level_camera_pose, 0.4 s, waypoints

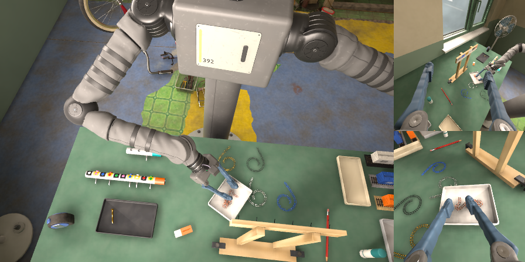R 117 882 226, 69 61 -39, -50 1 -87, 31. L 499 427 175, -77 44 -47, -52 0 86, 124. Camera 911, 0 88 47, 100 0 0
R529721307569561461450501413031 L625607294423544453448500586124

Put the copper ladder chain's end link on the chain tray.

R529718307
